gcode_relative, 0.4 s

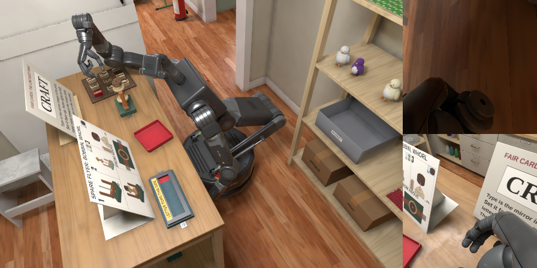R 526 -53 1083, -39 43 -82, 90 38 -22, 28, tips 15 25 124, 24 68 125, 7 68 125, -10 40 66, -21 39 60. L 295 333 77, 12 37 -92, -66 73 21, 0, tips 16 -40 122, 17 -52 122, 6 -46 62, -10 -41 57, -21 -41 52. Base. Camera 471 1151 1852, -21 -63 -75, -91 40 -8

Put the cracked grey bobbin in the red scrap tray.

T1 G91 G1 X0.0 Y0.3 Z0.0 A0.0 B0.0 C0.0 S27.9
T2 G91 G1 X-45.9 Y26.1 Z25.0
T2 M100 (thumb) -0.3 6.7 3.3
T2 M100 (index) -1.0 -6.0 3.0
T2 M100 (middle) 0.0 1.3 2.7
T2 M100 (ring) 0.1 -1.1 1.0
T2 M100 (little) -0.6 -1.0 1.7
